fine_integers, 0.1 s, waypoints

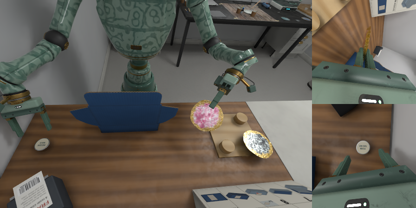R 602 -354 873, 49 17 -85, 33 -94 1, 84. L 517 336 972, 61 -50 -62, 48 -40 78, 7. Base. Camera 854 72 1395, -61 7 -79, 0 100 8
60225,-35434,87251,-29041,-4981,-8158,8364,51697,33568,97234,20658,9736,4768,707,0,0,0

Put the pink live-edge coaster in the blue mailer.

60185,-35413,87264,-29024,-4868,-8193,8364,49290,30059,98168,21036,8712,4163,387,51,2,-1
